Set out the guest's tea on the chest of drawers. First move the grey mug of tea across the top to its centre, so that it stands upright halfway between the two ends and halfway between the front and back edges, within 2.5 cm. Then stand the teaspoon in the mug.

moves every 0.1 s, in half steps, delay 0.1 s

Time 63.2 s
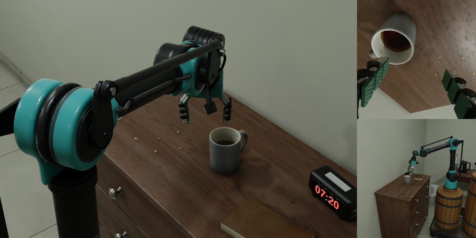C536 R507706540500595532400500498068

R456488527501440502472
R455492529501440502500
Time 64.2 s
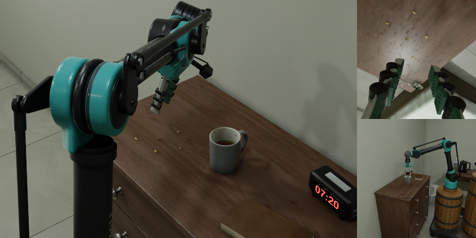C536 R479708561470595512461500408040

R442520548500440500500
R442522548501440502500
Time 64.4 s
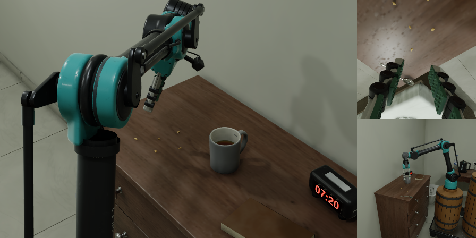C536 R472710566469595505484499401040

R444524547501440502500
R444526547501440502500
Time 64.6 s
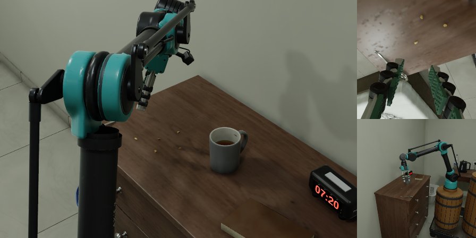C536 R466713572468595497507499400040

R446528547500442500500
R449530544502442499500
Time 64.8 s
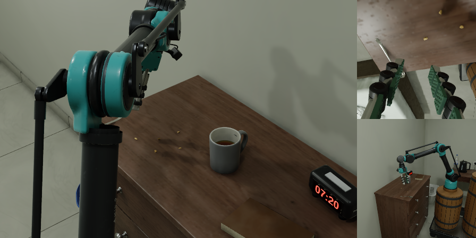C536 R460717577469595490529499404040

R449532544503440501500
R447540544501442502500
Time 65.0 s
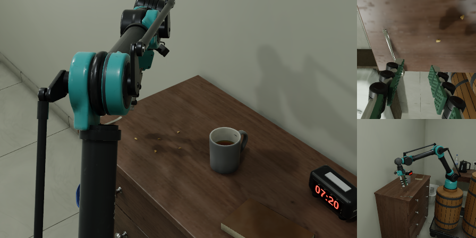C536 R454721582472595484550500414040

R447546544500448500500
R454548540500464500500
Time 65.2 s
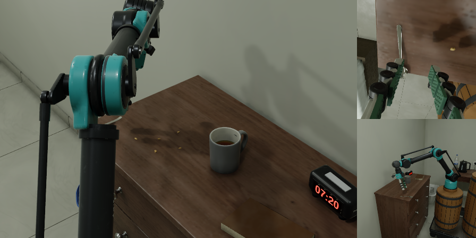C536 R448726587476595478567500426040

R462548531500480500500
R474536519
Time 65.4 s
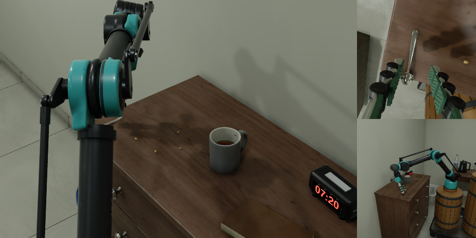C536 R444732591478595476573499432040

R486522509503498501500
R494508502
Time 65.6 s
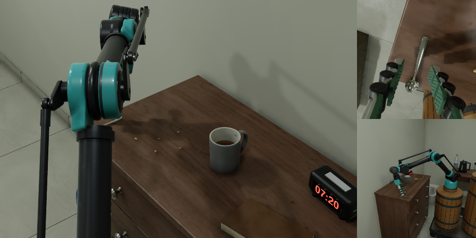C536 R443735593478595476574500432040

hold
hold
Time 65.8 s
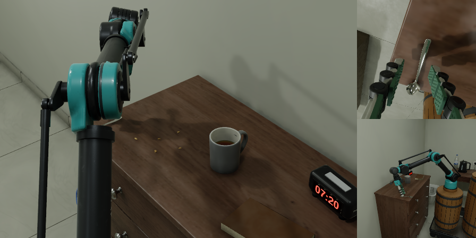C536 R442735593478595476574500432040

hold
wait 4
R503504491500502500487
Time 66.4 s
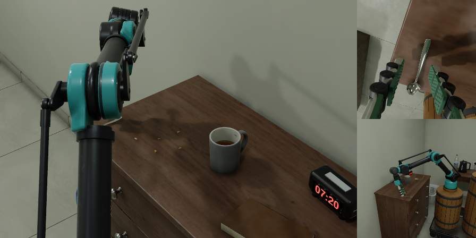C536 R442735593478595476574500432040

R506514486
R504520486
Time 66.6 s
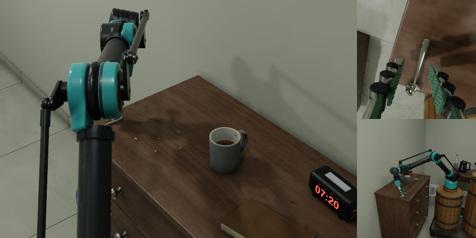C536 R443737591478595477573500432040

R501524491
R501518496
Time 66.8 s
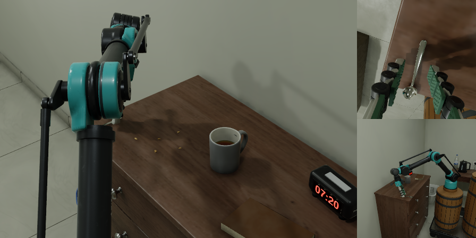C536 R443740591478595477573500432027

R501512497
hold
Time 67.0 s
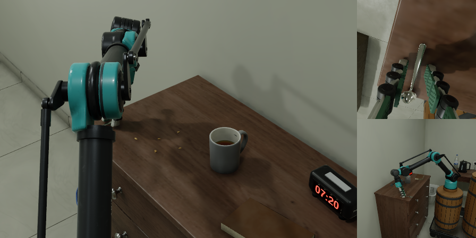C536 R443741591478595476573500432027

hold
R501500497500500500490
R501500497500500500490
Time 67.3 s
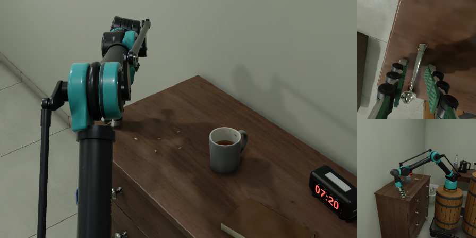C536 R443741591478595476573500432027

R501498497500500500490
R499500498500500500490
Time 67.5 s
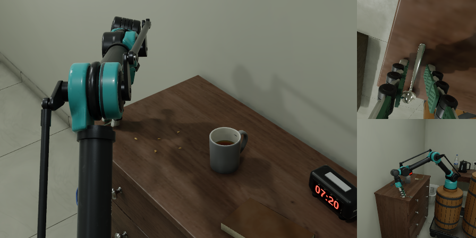C536 R443741590478595476573500432017

R499498498500500500483
hold
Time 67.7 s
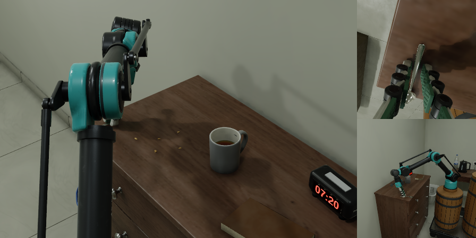C536 R443742591478594476573500431011

hold
hold
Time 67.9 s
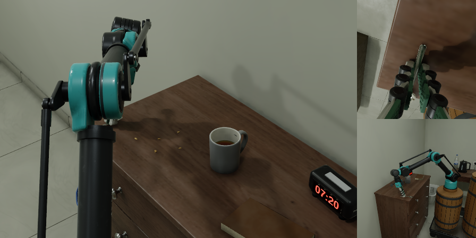C536 R443742591478594476573500431007

hold
hold
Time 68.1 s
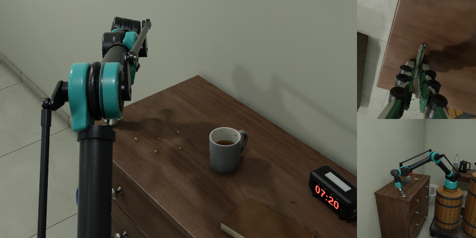C536 R443742591478594476573500432006

R497496497
hold
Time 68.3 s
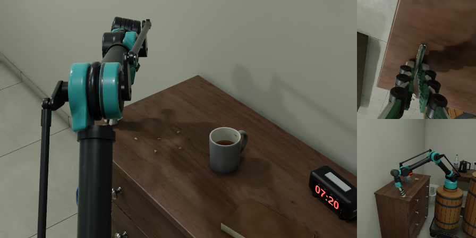C536 R443742590478594476573500431006

hold
hold
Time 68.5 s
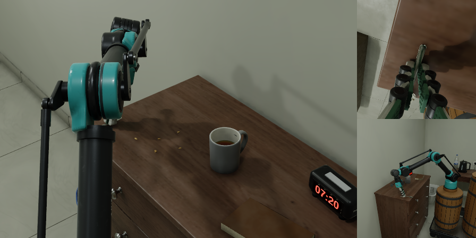C536 R443742590478595476573500432006

R503486497
R506472494
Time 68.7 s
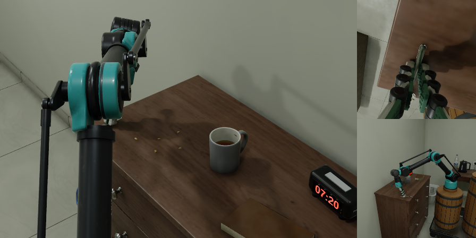C536 R443741590478594476573500432006

R515450489501500497500
R526430481505500496500
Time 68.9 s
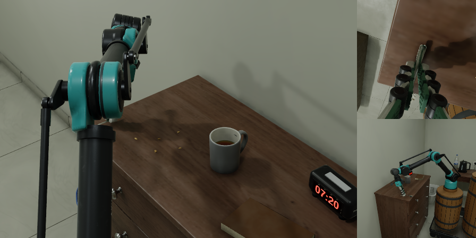C536 R445736590478595476573500432006

R544416473513502488500
R560412464522502478500
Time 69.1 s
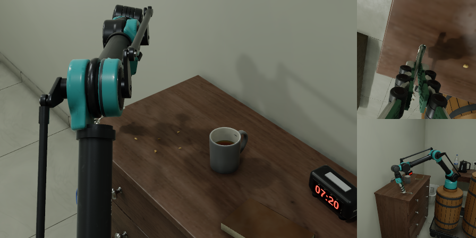C536 R449727587482596480572500431006

R570414457529502472500
R577418452531502467500
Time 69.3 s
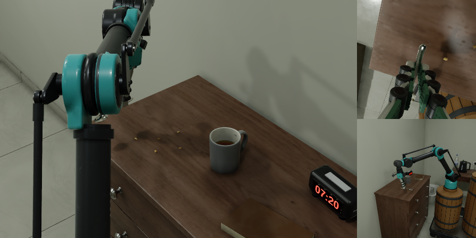C536 R457718583491599491572500431006

R583426451531502467500
R587432449531502467500
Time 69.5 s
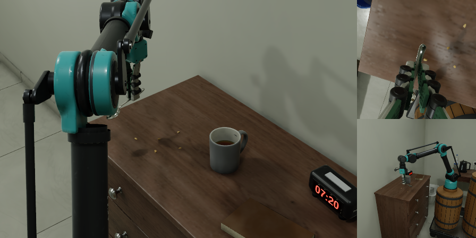C536 R466710578503600503571500430006

R590438446531502467500
R591442444531502467500
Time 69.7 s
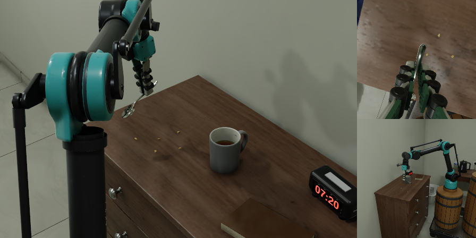C536 R476704572515598514571499429006

R593448443531502467500
R597454442531502467500
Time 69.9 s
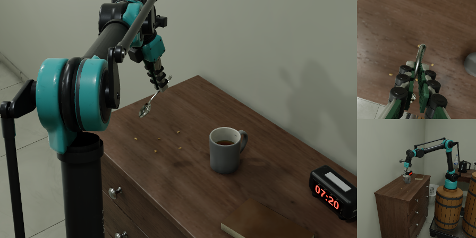C536 R486698566526593525570500429006

R599460441531502467500
R600466439533502464500
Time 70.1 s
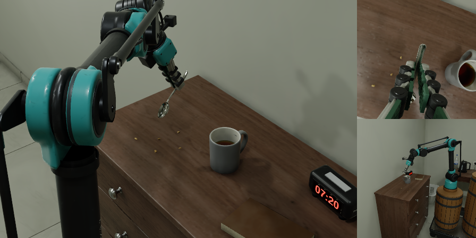C536 R497694560537586536570500429006

R600476439533502464500
R598486439531502467500
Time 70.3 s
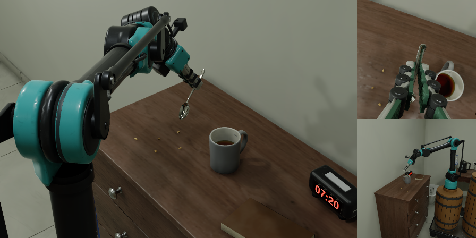C536 R508691554547576545570500428006

R586498448522502476500
R570508455513502488500
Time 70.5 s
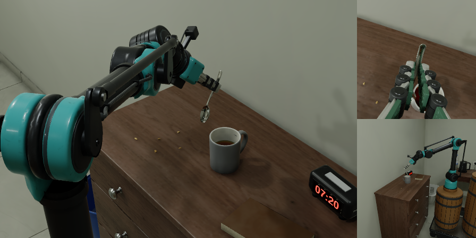C536 R518691548554567552569500428006

R549512468505502494500
R527512481
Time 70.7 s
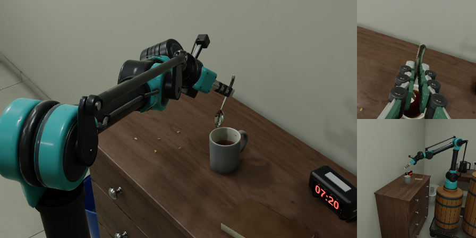C536 R523693544555564553569501428006

R512506492
hold
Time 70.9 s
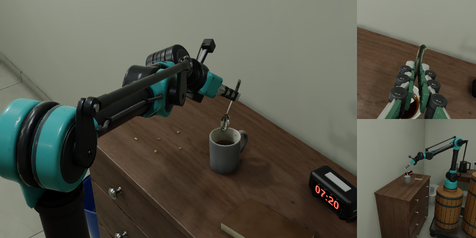C536 R525694544556564553569500428006

hold
hold
hold
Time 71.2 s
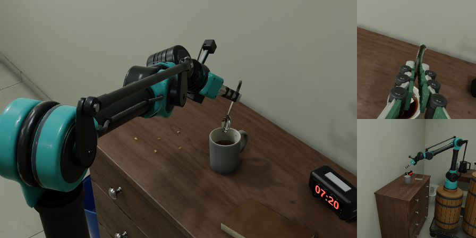C536 R525694544556564553569500427006

hold
R498498501
hold
R498498501
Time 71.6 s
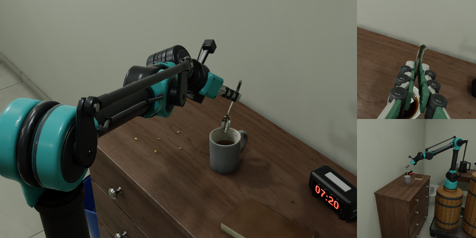C536 R525694544556564553569500427006

hold
hold
R499508498
